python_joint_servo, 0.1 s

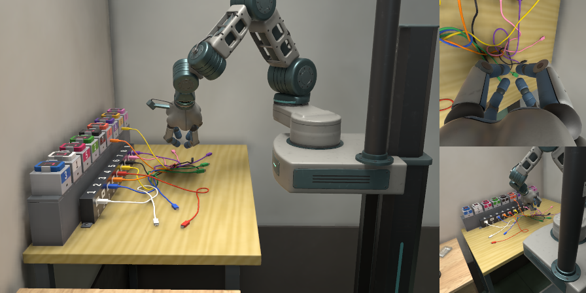R joints 71 -112 30 113 46 45 145, 445 -120 114, 12 -56 -82, -75 -59 30, 24, tips 0 -21 158, 22 0 157, 0 22 157, -22 0 157. Torso joints 595. Base. Camera 267 1257 479, 5 -96 -27, -100 -5 0
arm.servo_j([1.246, -1.948, 0.521, 1.972, 0.808, 0.793, 2.536])
arm.gripper.move(0.024)
arm.move_thumb(0.000, -0.021, 0.158)
arm.move_index(0.022, 0.000, 0.157)
arm.move_middle(0.000, 0.022, 0.157)
arm.move_ring(-0.022, 0.000, 0.157)
torso.move(0.595)
base.move(0.000, 0.000, 0.000)

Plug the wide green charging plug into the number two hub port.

arm.servo_j([1.264, -1.917, 0.537, 1.935, 0.802, 0.859, 2.635])
